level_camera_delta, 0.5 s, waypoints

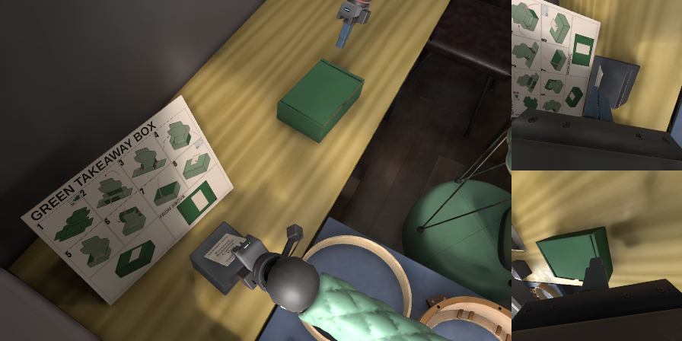R 256 838 987, -26 91 -33, 56 42 71, 0. L -37 820 316, -47 70 53, 53 71 -47, 0. Camera 976, 0 84 54, 100 0 0

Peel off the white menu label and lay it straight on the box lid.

R500500500500500500501 L519466564500499500500
